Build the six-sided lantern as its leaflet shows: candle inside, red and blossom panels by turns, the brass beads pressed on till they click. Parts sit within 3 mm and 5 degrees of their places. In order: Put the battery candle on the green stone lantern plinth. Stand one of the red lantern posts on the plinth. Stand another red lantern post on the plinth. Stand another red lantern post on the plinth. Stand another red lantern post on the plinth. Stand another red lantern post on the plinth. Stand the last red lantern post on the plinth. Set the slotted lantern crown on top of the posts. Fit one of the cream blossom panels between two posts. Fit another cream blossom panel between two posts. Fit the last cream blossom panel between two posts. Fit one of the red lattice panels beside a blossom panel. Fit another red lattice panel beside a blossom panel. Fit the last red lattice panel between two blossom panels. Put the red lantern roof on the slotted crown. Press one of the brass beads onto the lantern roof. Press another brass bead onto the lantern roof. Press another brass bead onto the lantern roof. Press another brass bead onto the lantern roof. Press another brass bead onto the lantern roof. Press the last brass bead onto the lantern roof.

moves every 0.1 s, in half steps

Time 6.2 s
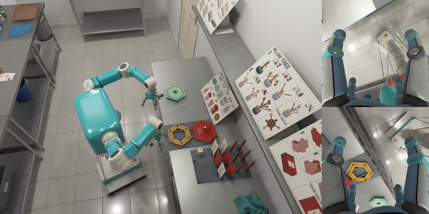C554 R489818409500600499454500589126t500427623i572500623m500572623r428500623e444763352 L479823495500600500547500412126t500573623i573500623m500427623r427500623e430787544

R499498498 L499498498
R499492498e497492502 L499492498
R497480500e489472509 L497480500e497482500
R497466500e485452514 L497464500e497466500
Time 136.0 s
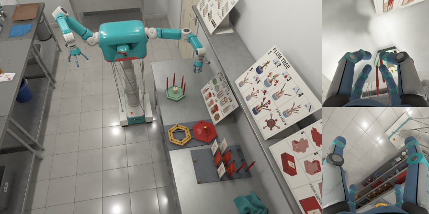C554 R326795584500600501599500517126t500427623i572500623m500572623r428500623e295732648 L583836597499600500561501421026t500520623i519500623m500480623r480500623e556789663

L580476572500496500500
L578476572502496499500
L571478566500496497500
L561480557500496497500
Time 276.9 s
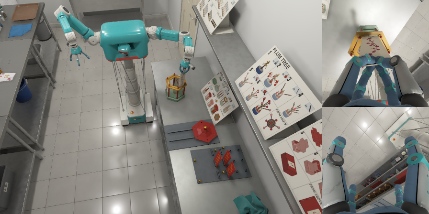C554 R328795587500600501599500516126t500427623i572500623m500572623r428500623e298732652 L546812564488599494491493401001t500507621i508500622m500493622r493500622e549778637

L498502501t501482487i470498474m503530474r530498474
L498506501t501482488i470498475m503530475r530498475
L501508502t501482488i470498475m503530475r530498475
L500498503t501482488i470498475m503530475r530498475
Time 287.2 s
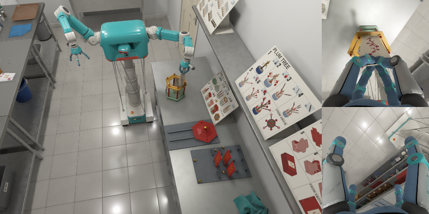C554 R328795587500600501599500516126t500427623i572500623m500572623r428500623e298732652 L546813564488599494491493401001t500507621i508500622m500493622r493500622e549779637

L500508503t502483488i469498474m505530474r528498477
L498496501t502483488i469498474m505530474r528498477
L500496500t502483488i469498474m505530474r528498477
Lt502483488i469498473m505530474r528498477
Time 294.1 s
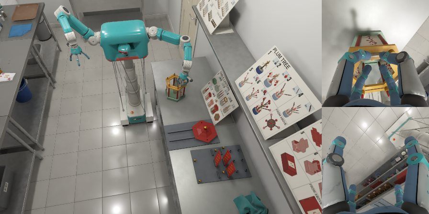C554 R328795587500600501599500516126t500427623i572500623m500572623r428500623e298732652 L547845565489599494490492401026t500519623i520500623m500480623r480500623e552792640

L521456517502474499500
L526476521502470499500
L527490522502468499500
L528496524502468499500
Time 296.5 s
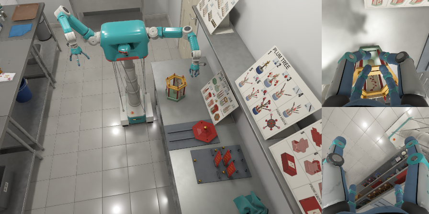C554 R328795586500600500599500515126t500427623i572500623m500572623r428500623e298732651 L574840584502599487579491440026t500519623i520500623m500480623r480500624e559783661

B517500500
B522500500
B528500500
B534500501
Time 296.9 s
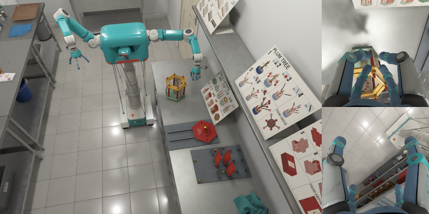C554 R330795575500600500599500515126t500427623i572500623m500572623r428500623e299732641 L575840572502599487579491439026t500519623i520500623m500480623r480500624e560783651

B539500501
B544500501
B550500501
B554500501
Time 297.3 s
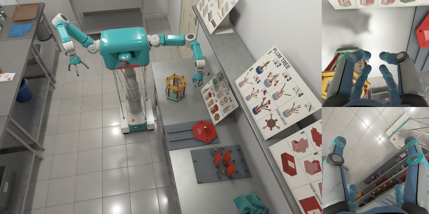C554 R333795558500600500599500515126t500427623i572500623m500572623r428500623e302732622 L578840555502599487579491439026t500519623i520500623m500480623r480500624e563783632

B557500501
B561500501
B564500501
B566500501
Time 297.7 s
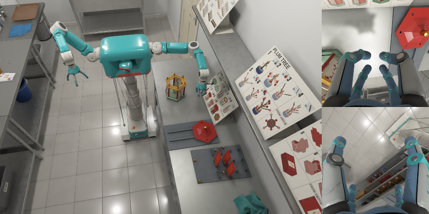C554 R338795528500600501599500515126t500427623i572500623m500572623r428500623e306732595 L583840525502599487579491439026t500519623i520500623m500480623r480500624e567783606

B569500501
B570501501
B571501502
B572501501
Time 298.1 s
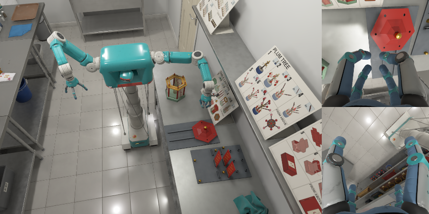C554 R342795500500600501599500516126t500427623i572500623m500572623r428500623e311732565 L587840498502599487579491440026t500519623i520500623m500480623r480500624e572783576

B573501500
B572501500
B571501500
B570501499
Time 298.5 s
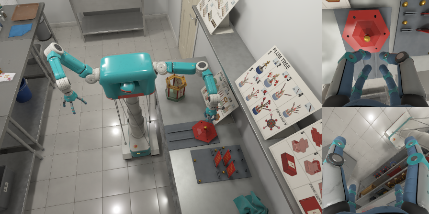C554 R348795464500600501599500516126t500427623i572500623m500572623r428500623e316732532 L593840463502599488579491440026t500519623i520500623m500480623r480500624e577783544

B566501499
B565501498
B562500498
B559500498
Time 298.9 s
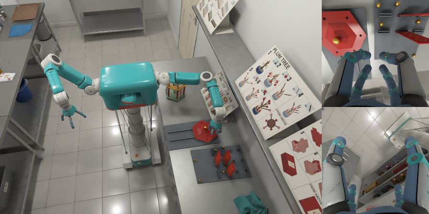C554 R353795436500600501599500516126t500427623i572500623m500572623r428500623e321732504 L598840435502599488580491440026t500519623i520500623m500480623r480500624e582783516

B554500498
B550500498
B546500498
B541500498
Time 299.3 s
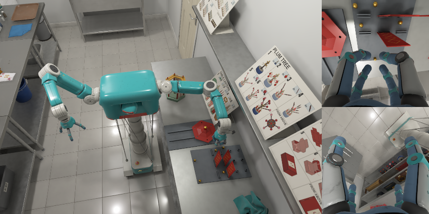C554 R356795415500600501599500516126t500427623i572500623m500572623r428500623e325732481 L601840414502599488580491440026t500519623i520500623m500480623r480500624e586783494

B536500498
B530500498
B524500498
B519500498
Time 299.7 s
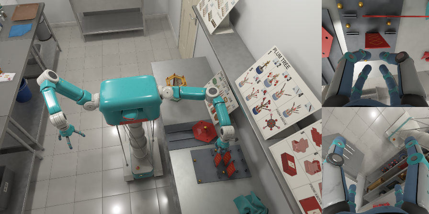C554 R358795403500600501599500516126t500427623i572500623m500572623r428500623e327732468 L603840401502599488579491440026t500519623i520500623m500480623r480500624e588783480

B513500499
B507500499
hold
hold
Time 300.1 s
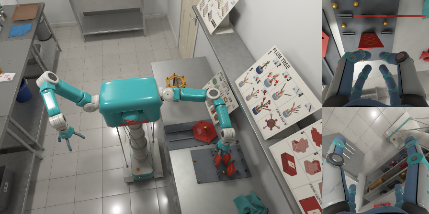C554 R358795400500600501599500516126t500427623i572500623m500572623r428500623e328732465 L603840398502599488579491440026t500519623i520500623m500480623r480500624e589783476

hold
hold
hold
L504518502
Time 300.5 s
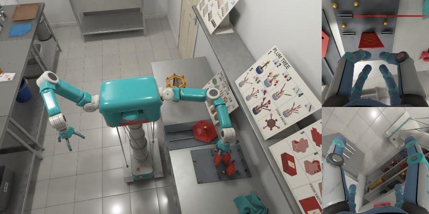C554 R358795400500600501599500516126t500427623i572500623m500572623r428500623e328732465 L604840398502599487579491440026t500519623i520500623m500480623r480500624e589783476

L506536505
L508546504
L507548502
L504542502
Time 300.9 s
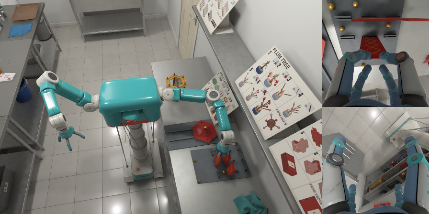C554 R358795401500600501599500516126t500427623i572500623m500572623r428500623e328732465 L605850399502599488579491440026t500519623i520500623m500480623r480500624e589787476

L501530502
L500514503
L500502503
hold
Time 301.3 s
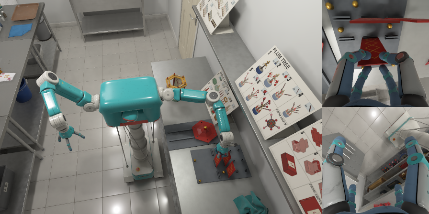C554 R358795401500600501599500516126t500427623i572500623m500572623r428500623e328732465 L605854399502599487579491440026t500519623i520500623m500480623r480500624e589788475

hold
L500498500t500496500i495500500m500505500r506500500
hold
Lt500495500i495500500m500506500r506500500
